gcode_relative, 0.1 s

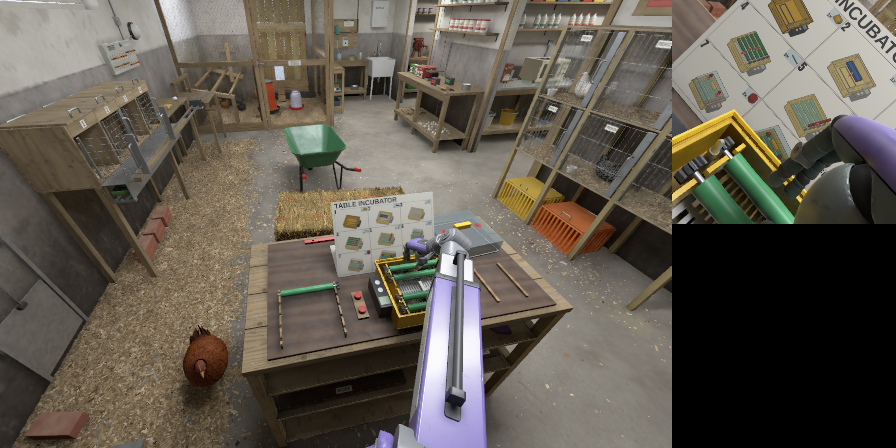R 596 -304 994, 6 2 -100, 99 15 6, 27, tips 15 27 122, 24 69 123, 6 69 123, -8 31 73, -18 31 64. Base. Camera 38 145 1696, 75 -23 -62, -29 -96 0

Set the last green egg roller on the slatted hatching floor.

G91 G1 X1.4 Y8.1 Z0.8 A0.0 B0.9 C3.9 S26.8
M100 (ring) 0.1 0.5 1.8
M100 (little) -0.1 0.4 0.9
